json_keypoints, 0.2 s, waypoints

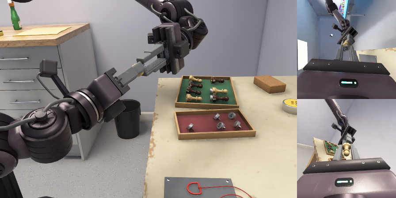R 443 285 192, -15 97 17, 78 1 62, 26. L 439 319 198, 14 -98 -15, 4 16 -99, 19. Camera 803 -10 350, -67 61 -43, 69 72 -5
{"right": {"points": [461.0, 167.8, 171.7, 425.4, 284.5, 178.1, 461.2, 284.9, 206.5]}, "left": {"points": [422.2, 436.6, 216.5, 440.0, 322.3, 179.0, 438.5, 316.1, 217.4]}}

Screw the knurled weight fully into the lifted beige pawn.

{"right": {"points": [459.2, 166.9, 171.6, 433.6, 283.0, 190.7, 453.1, 285.0, 194.3]}, "left": {"points": [422.8, 435.3, 216.6, 447.7, 321.2, 184.5, 431.1, 314.5, 212.1]}}
